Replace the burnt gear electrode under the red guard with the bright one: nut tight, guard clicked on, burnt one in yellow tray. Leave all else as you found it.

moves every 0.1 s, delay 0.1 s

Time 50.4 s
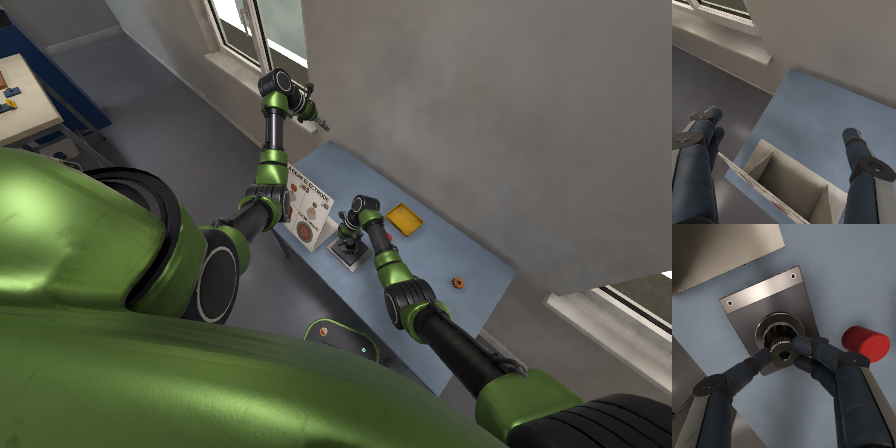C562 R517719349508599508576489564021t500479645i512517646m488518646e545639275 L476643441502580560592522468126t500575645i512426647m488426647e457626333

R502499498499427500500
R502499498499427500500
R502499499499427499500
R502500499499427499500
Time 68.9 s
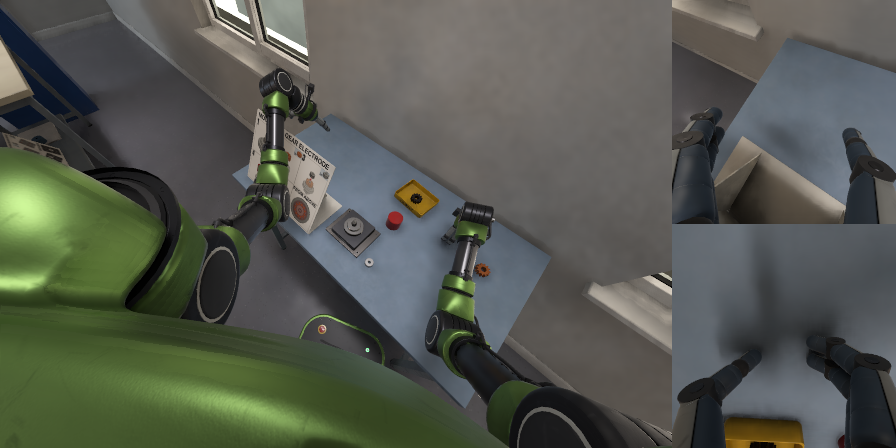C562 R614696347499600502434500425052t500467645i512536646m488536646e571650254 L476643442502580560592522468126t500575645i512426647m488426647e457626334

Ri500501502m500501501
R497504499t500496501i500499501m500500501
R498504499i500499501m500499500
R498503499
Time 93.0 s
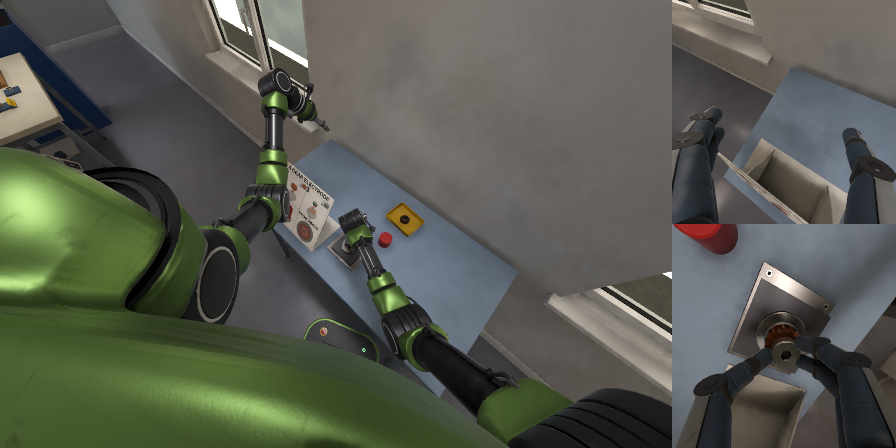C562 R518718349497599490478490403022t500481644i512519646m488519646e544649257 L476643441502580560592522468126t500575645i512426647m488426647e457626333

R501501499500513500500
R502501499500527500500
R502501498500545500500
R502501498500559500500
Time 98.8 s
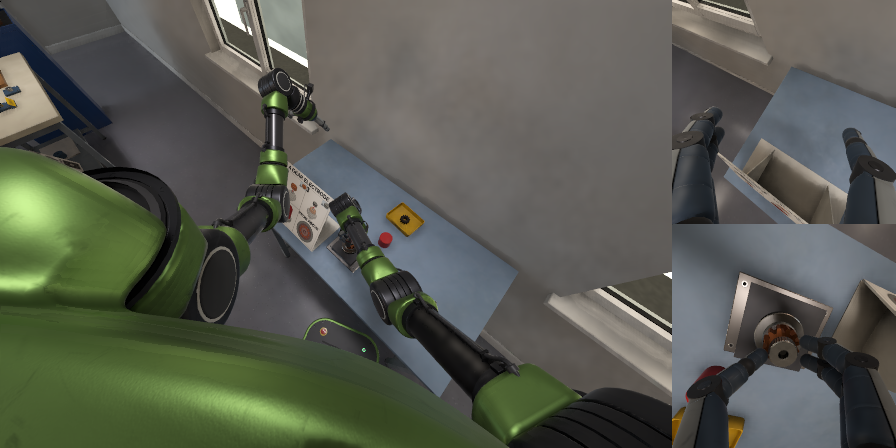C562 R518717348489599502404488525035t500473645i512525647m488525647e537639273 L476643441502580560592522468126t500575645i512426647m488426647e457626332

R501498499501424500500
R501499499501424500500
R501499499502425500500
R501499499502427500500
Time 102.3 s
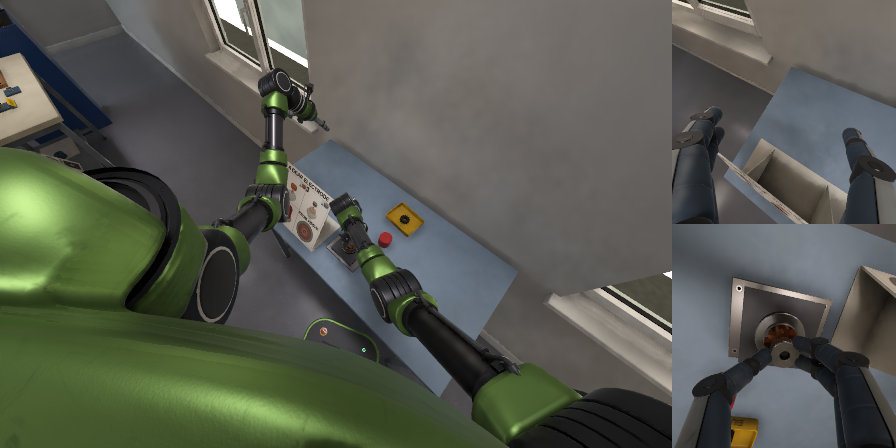C562 R518718348491599507418488556021t500480644i512518646m488518646e537637276 L476643441502580560592522468126t500575645i512426647m488426647e456626333

R500500498499575501500
R499500499499576501500
R500500499499576501500
R500500499499576501500
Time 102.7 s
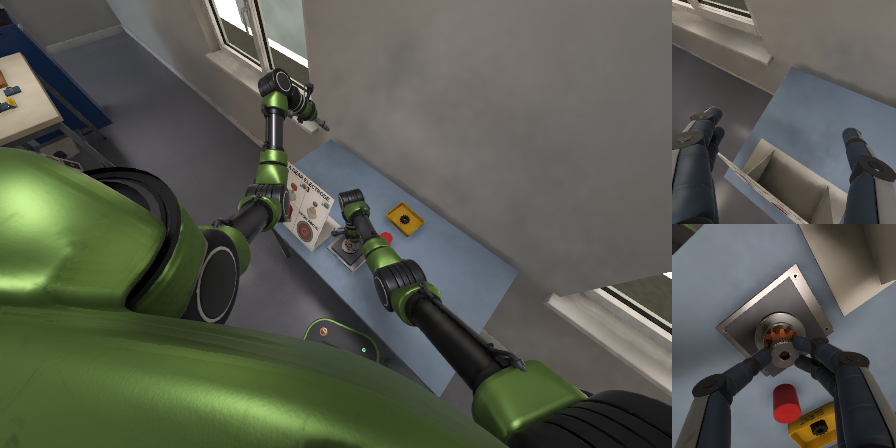C562 R518718348500599511497489599021t500479644i512517646m488518646e541635280 L476643441502580560592522468126t500575645i512426647m488426647e457626333

R500500499499576501500
R500500499500576501500
R500500499500576501500
R500500500500577501500
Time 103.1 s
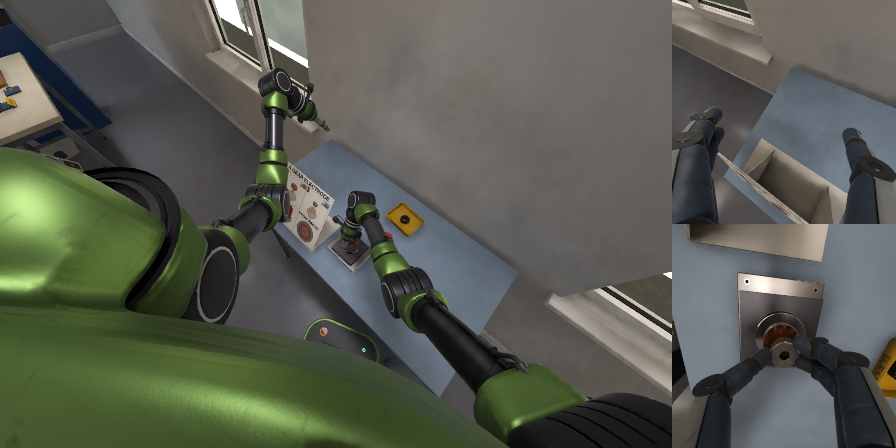C562 R518718348509599507572489569021t500479644i512517646m488518646e545640273 L476643441502580560592522468126t500575645i512426647m488426647e457626332

R501500500500577502500
R501500499501577502500
R501500499501576501500
R501500499501574500500
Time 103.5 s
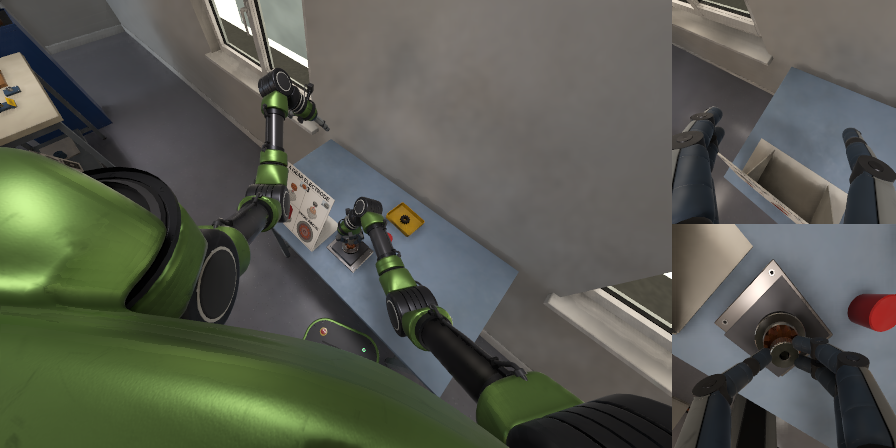C562 R517718348511599499599489502021t500479644i512517646m488518646e547645266 L476643441502580560592522468126t500575645i512426647m488426647e457626332

R501500499502565501500
R501500499502553501500
R501500499502534501500
hold
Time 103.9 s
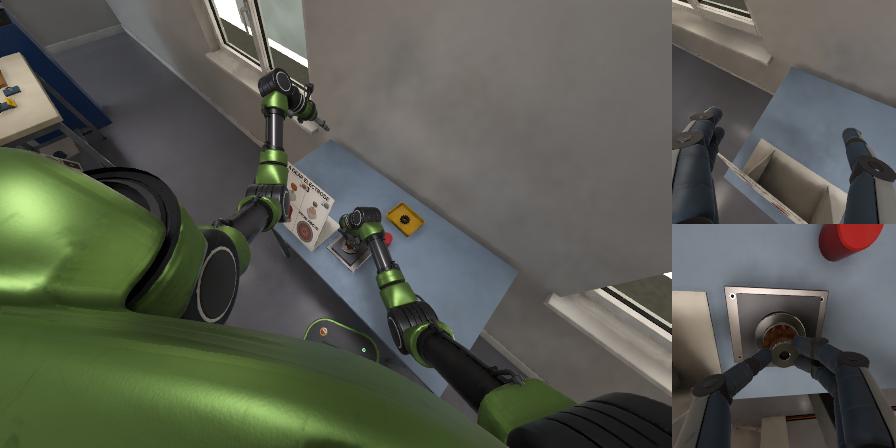C562 R517718348507599491570489430021t500479644i512517646m488518646e548649257 L476643441502580560592522468126t500575645i512426647m488426647e457626332

R500500499501507500500
hold
hold
hold
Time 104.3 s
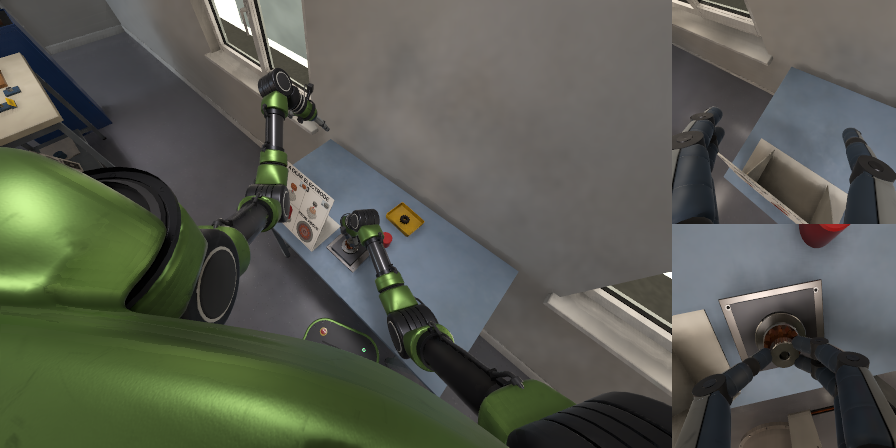C562 R517718349506599491563490423021t500480644i512517646m488518646e547649257 L476643441502580560592522468126t500575645i512426647m488426647e456626332

R500499498t500510497i500492497m500492497
R500499498500498500500t500499500i500499500m500499500
R500499498500487500500t500498500i500501500m500501500
R500499498500473500500t500498500i500503500m500503500
R500499498500454500500t500497500i500504500m500504500
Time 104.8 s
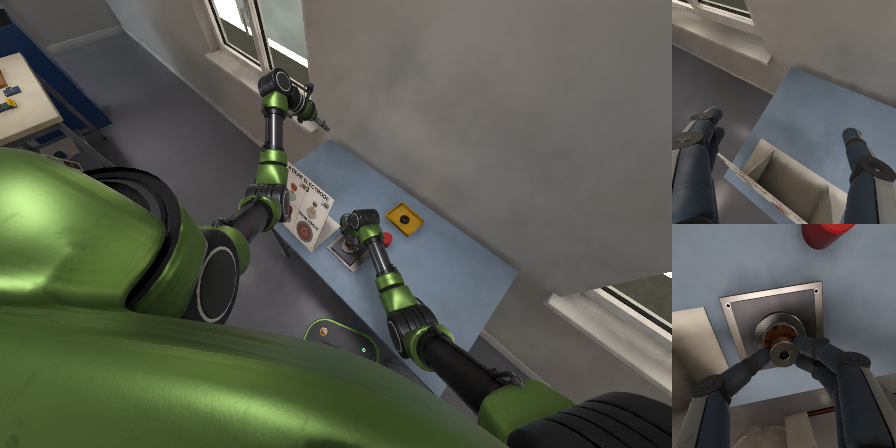C562 R517718348507599492571489431026t500477645i512520647m488519646e547649257 L476643441502580560592522468126t500575645i512426647m488426647e456626332

R500499498500440500500m500504500
R500498498501430501500t500498500
R500498499501426502500
R500498499500425502500t500501500i500503500m500502500
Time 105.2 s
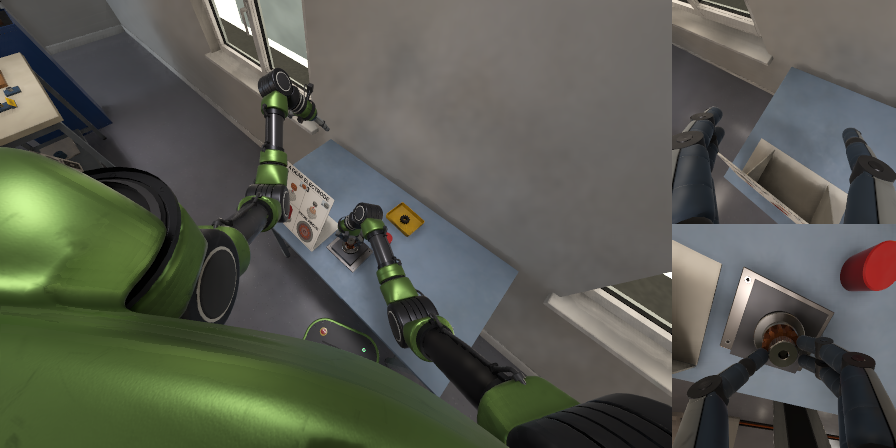C562 R517718348511599499599489494031t500474645i512522647m488523646e547646264 L476643441502580560592522468126t500575645i512426647m488426647e456626332

R500498498500425501500t500500501m500502500
R500498498500425501500m500502500
R500498497499424501500
R501498498499424501500t500499500
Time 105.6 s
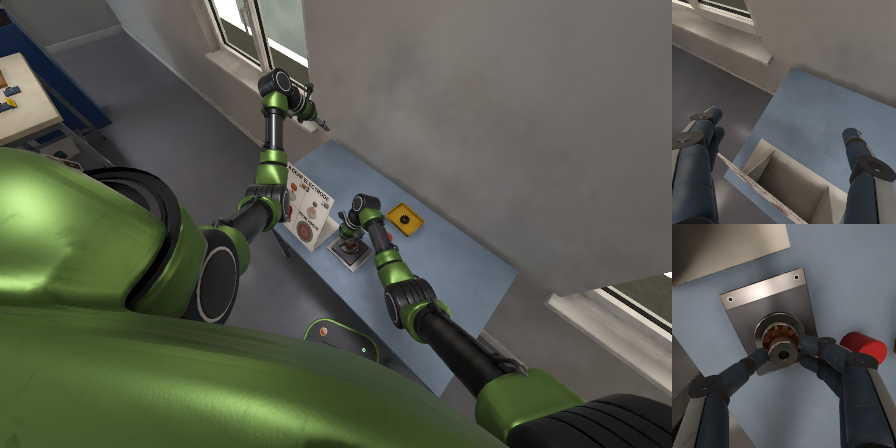C562 R517718348508599508578489562034t500474646i512525647m488525647e546642271 L476643441502580560592522468126t500575645i512426647m488426647e456626332

R501498498499425500500
R501498497499425500500
R501498497499425500500
R501498498500425500500
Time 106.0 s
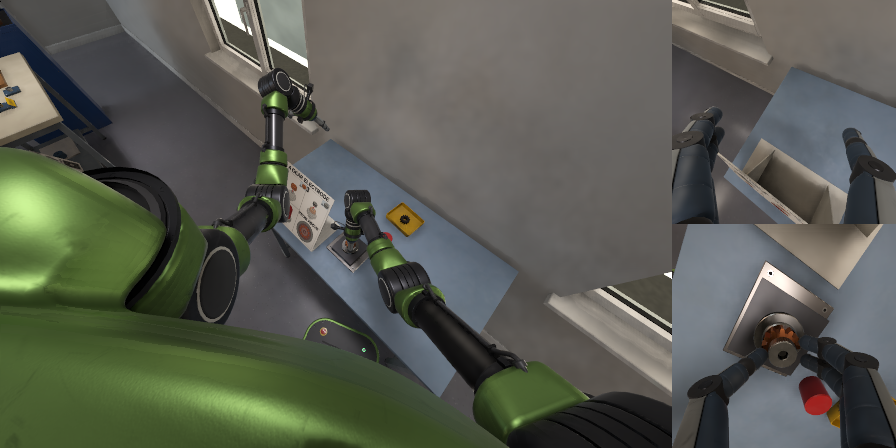C562 R518718348499599511495489599035t500473646i512525647m488525647e540634280 L476643441502580560592522468126t500575645i512426647m488426647e456626332

R501498498500425499500
R501498498500424499500
R501498498500424499500
R501499498500424499500
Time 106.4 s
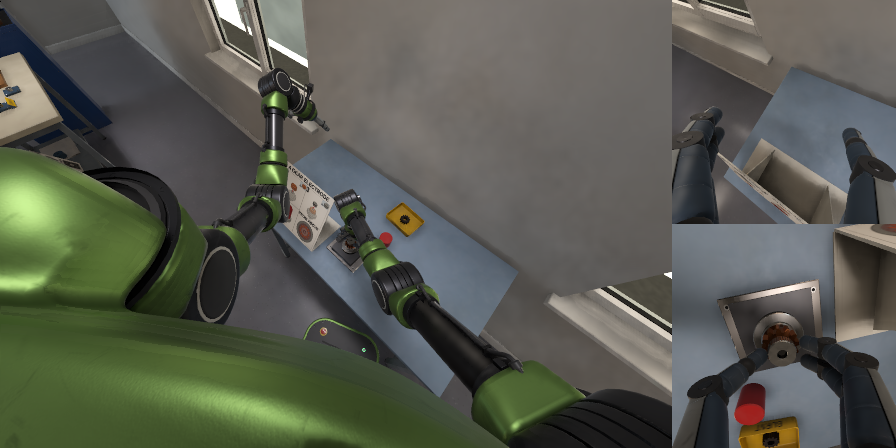C562 R518717348491599507422488562035t500473646i512525647m488525647e537636277 L476643441502580560592522468126t500575645i512426647m488426647e457626332

R502499499500425499500
R501499499501425499500
R501498499501425500500
R501498499501424500500
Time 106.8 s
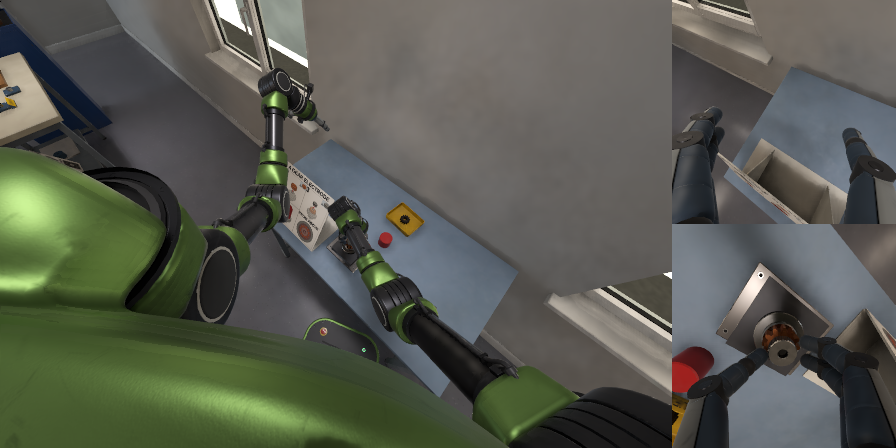C562 R517717349488599499401488494035t500473646i512525647m488525647e538640271 L476643441502580560592522468126t500575645i512426647m488426647e457626332

R501498499501424500500
R501499499502424500500
R501499499502426500500
R501499499502435500500
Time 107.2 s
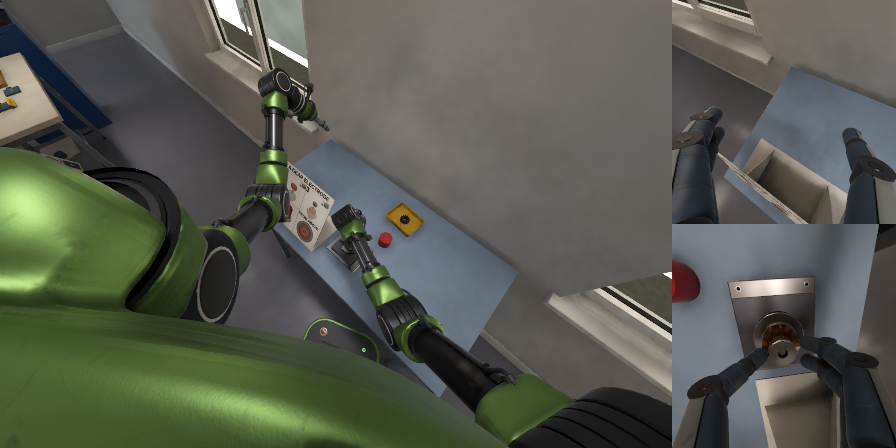C562 R517717348494599489447488416035t500473646i512525647m488525647e542648259 L476643441502580560592522468126t500575645i512426647m488426647e457626332

R501499500502448500500
R501499500502467500500
hold
hold
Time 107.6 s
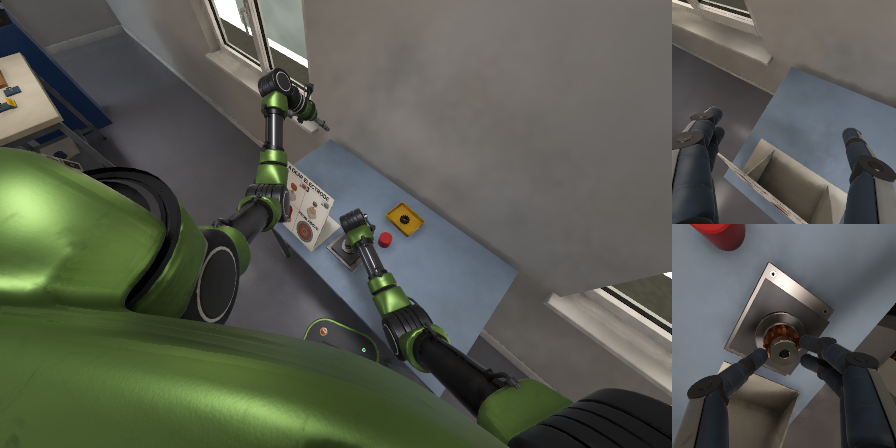C562 R517717349499599489489489401035t500473646i512525647m488525647e544649256 L476643441502580560592522468126t500575645i512426647m488426647e456626332

R500499499500498501500
hold
hold
hold
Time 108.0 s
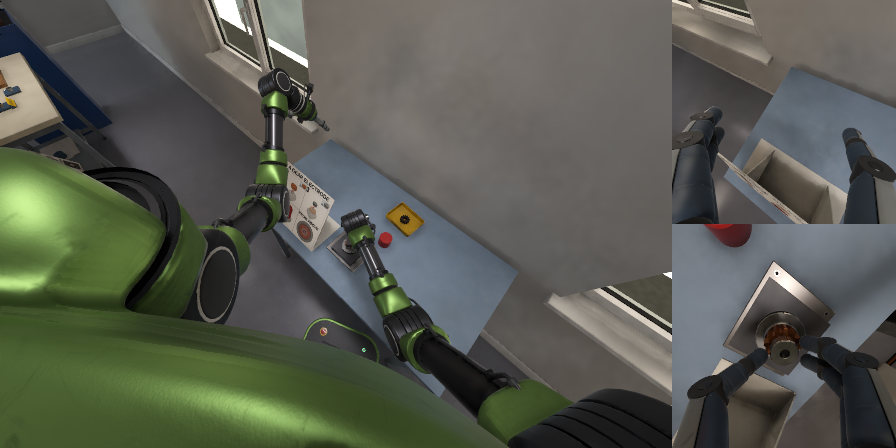C562 R518717349499599489492489401035t500473646i512525647m488525647e545649256 L476643441502580560592522468126t500575645i512426647m488426647e456626332

Rt500505500i500495500m500495500
R500499498
R500500498t500505500i500495500m500495500
Rt500505500i500495500m500495500
R501501498t500501500i500495500m500495500
R501501498t500501500i500499500m500499500
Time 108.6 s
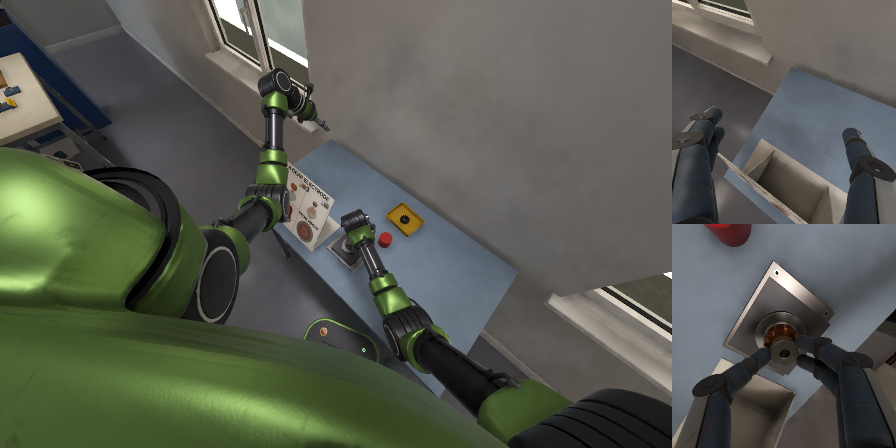C562 R517717349499599489492489401025t500477646i512520647m488520647e545649256 L476643441502580560592522468126t500575645i512426647m488426647e456626332

R501502498t500509497i500494498m500494498
R501502498500502500500t500518493i500488495m500489495
R501502498500513500500t500523490i500484494m500484494
R501501498500527500500
R501501497500546500500i500484494
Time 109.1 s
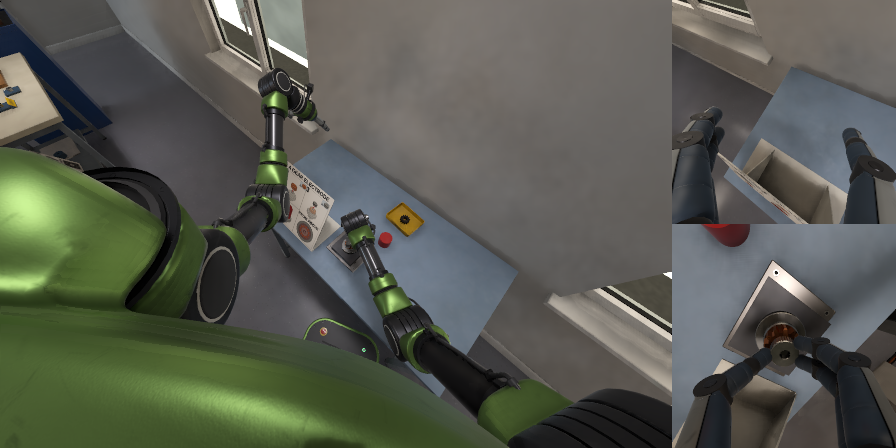C562 R518718349498599489489489401022t500479645i512519646m488518646e545649256 L476643441502580560592522468126t500575645i512426647m488426647e457626332

R501501497500561500500
R501501497500570499500
R501501497500574499500
R501500496500576499500
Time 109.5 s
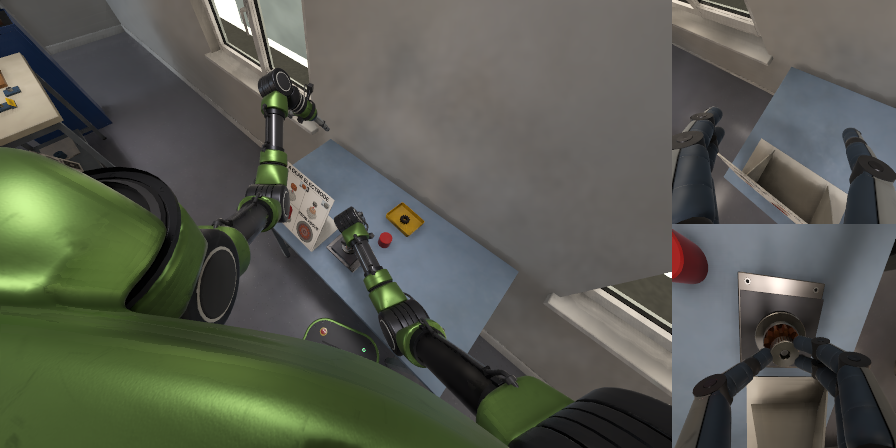C562 R517718349492599492437488423022t500480645i512519646m488518646e542647259 L476643441502580560592522468126t500575645i512426647m488426647e456626332

R501500496499576499500
R500500496499576499500
R500500497499576499500
R500500497499576499500
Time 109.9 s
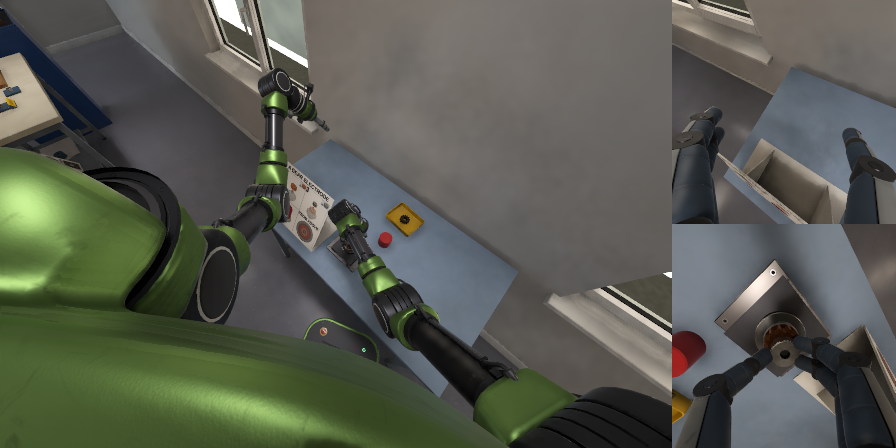C562 R518718348488599500401488496022t500480645i512518646m488518646e538642269 L476643441502580560592522468126t500575645i512426647m488426647e456626332

R499500497499576500500
R499500497498576500500
R499500498498576500500
R499500498498576500500
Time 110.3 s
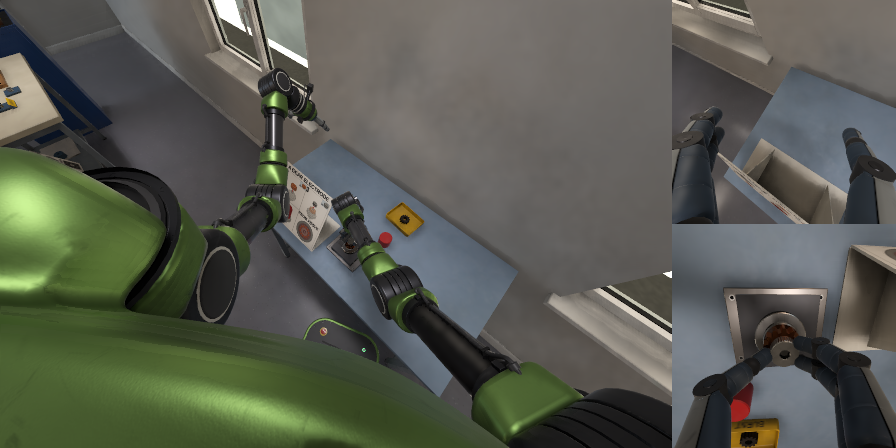C562 R517718348493599509439488578022t500480645i512518646m488518646e537634279 L476643441502580560592522468126t500575645i512426647m488426647e456626333

R499500498499576500500
R499500499499576501500
R499500499500576501500
R499500500500577501500
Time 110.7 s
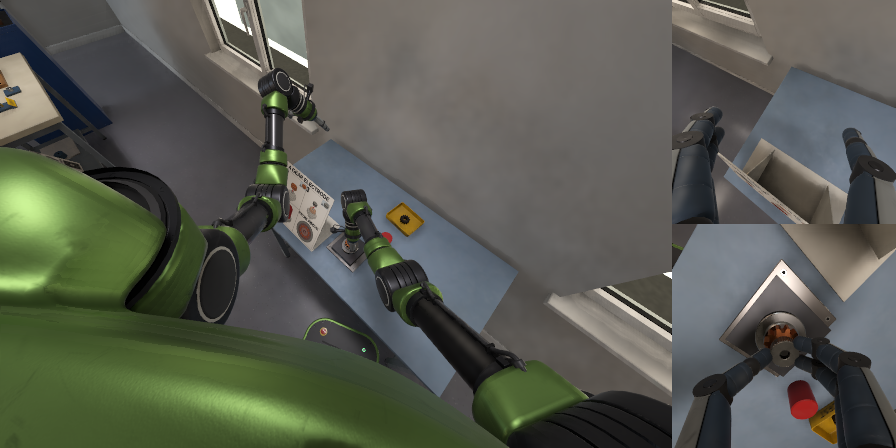C562 R517718348503599511517489598022t500480645i512518646m488518646e542636279 L476643441502580560592522468126t500575645i512426647m488426647e456626333

R499500500500577501500
R500500500500577502500
R500500500500576502500
R501500500500576501500
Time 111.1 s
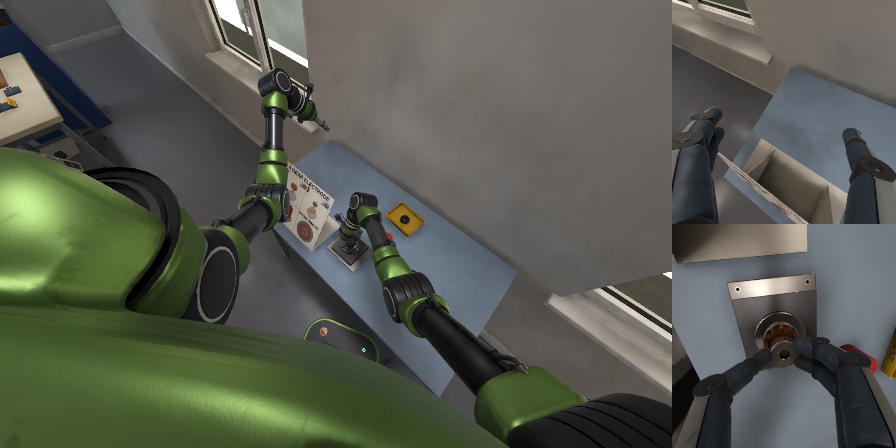C562 R517718348510599505585489552022t500480645i512518646m488518646e546642271 L476643441502580560592522468126t500575645i512426647m488426647e457626333

R501500500500576501500
R501500500501577501500
R501500500501575501500
R501500500502566501500
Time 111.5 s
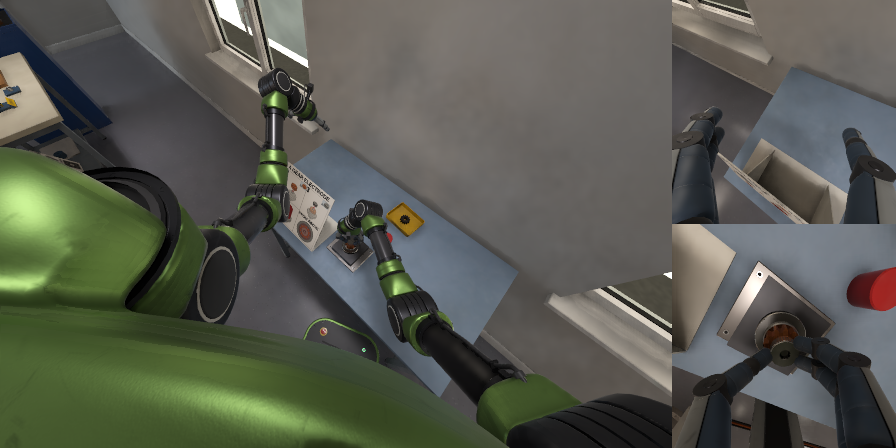C562 R517718348511599497598488482022t500480645i512518646m488518646e548646263 L476643441502580560592522468126t500575645i512426647m488426647e457626332

R501500499502553501500
R501500499502534501500
R501500499501518500500
hold
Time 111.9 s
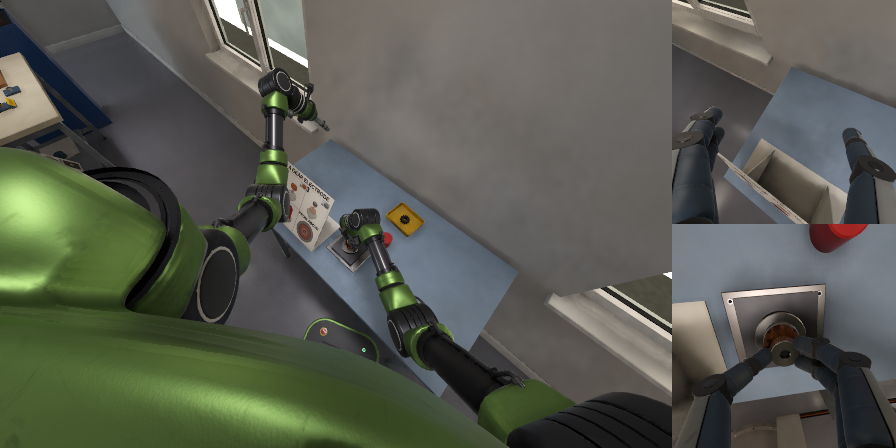C562 R517718349506599492566490426022t500480645i512518646m488518646e548649256 L476643441502580560592522468126t500575645i512426647m488426647e457626332

hold
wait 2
Rt500510497i500492498m500492498
R501499498500498500500t500499500i500499500m500499500
R501499498500488500500t500498500i500501500m500501500
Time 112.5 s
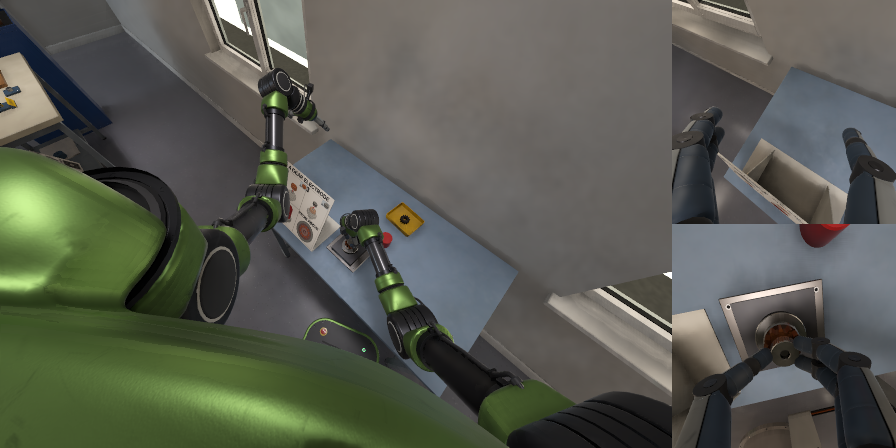C562 R517718349506599492563489423022t500479645i512519646m488519646e547649257 L476643441502580560592522468126t500575645i512426647m488426647e457626332

R501499498500474500500t500498500i500503500m500503500
R500499498500455500500t500498500i500504500m500504500
R500499498500440500500t500498500
R500499498500430501500
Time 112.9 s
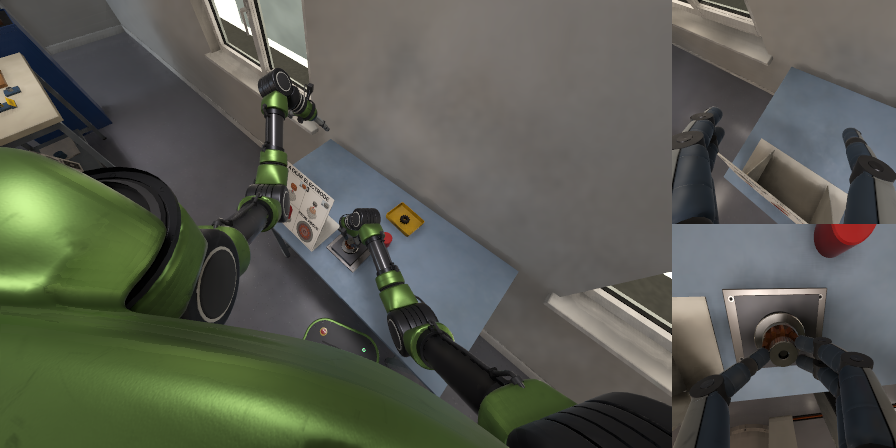C562 R517718348509599493579489440028t500476645i512521646m488521646e548649258 L476643441502580560592522468126t500575645i512426647m488426647e456626332

R500498498500426502500
R500498498500425502500
R500498498500424502500
R500498498500424501500i500502500m500502500
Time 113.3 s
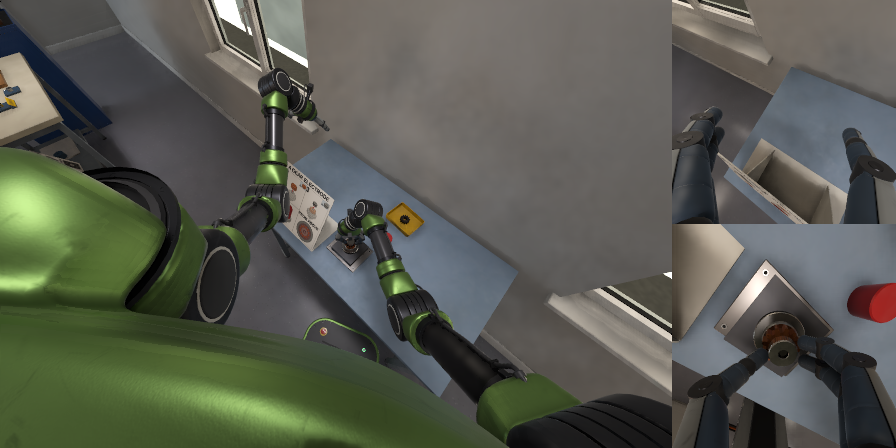C562 R517718348511599501598489515031t500474645i512523647m488523646e547645266 L476643441502580560592522468126t500575645i512426647m488426647e456626332

R500498498500424501500
R500498498499425500500m500502500
R501497498499425500500t500499500
R501497497499425500500m500501500
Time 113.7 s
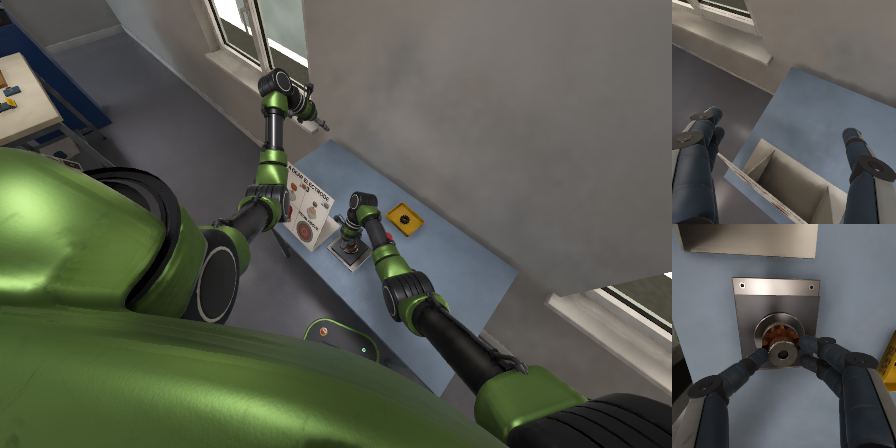C562 R517718348505599510545489588033t500474645i512525647m488525646e542636277 L476643441502580560592522468126t500575645i512426647m488426647e456626332

R501497497499425500500
R501498497500425500500
R501498498500425499500
R501498498500424499500
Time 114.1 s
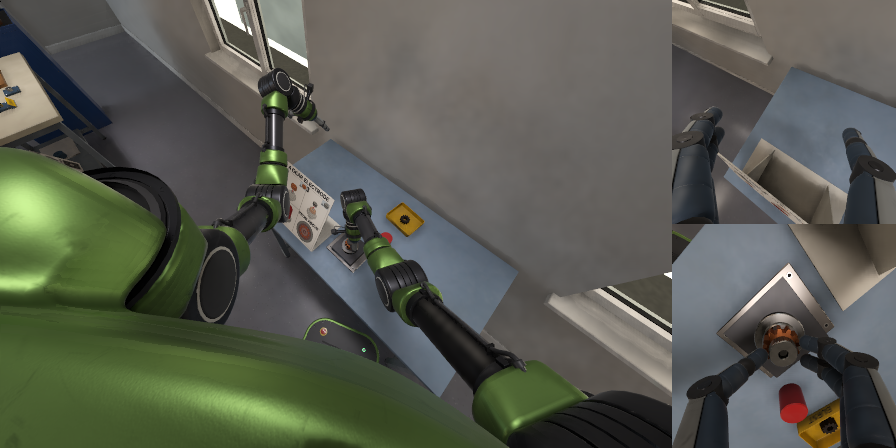C562 R518718348495599510465488593034t500474645i512525647m488525646e538634279 L476643441502580560592522468126t500575645i512426647m488426647e457626332

R501498499500424499500
R501499498500424499500
R502499499500425499500
R502499498501425499500
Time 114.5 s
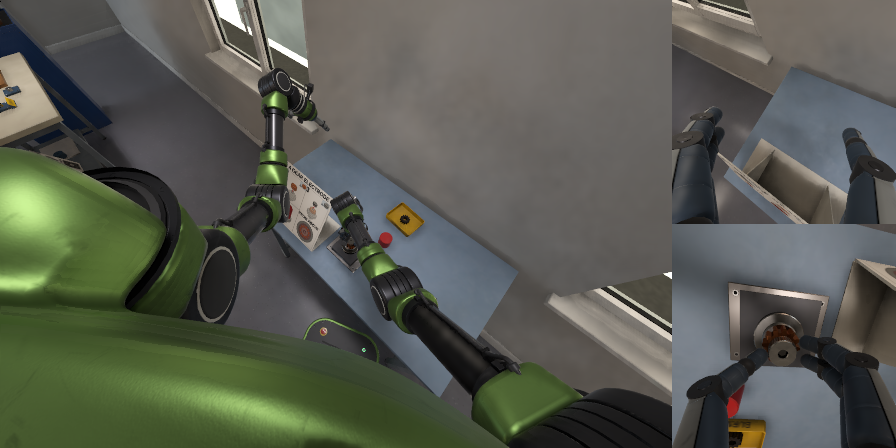C562 R517717348489599503407488535035t500474645i512525647m488525646e537639273 L476643441502580560592522468126t500575645i512426647m488426647e457626332

R501498499501424499500
R501498499501424499500
R501498499501424500500
R501499499501425500500
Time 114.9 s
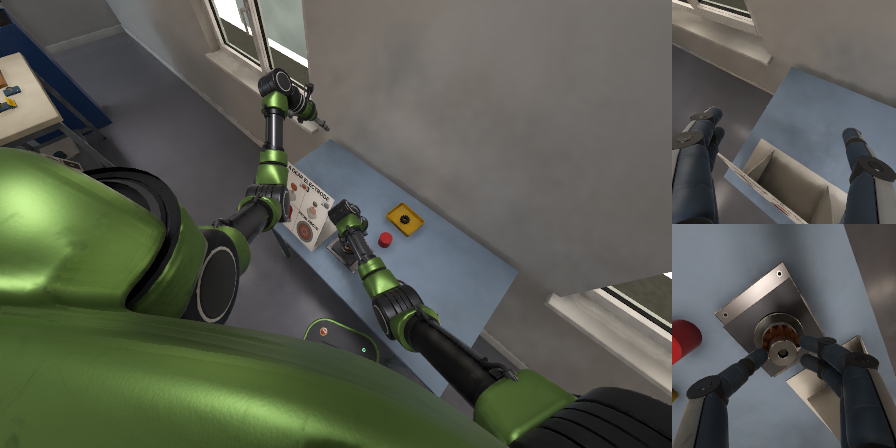C562 R517717348489599495408488463035t500474645i512525647m488525646e539644265 L476643441502580560592522468126t500575645i512426647m488426647e457626332

R501499499502427500500
R500499500502435500500
R500498500502448501500
R500498500502466501500
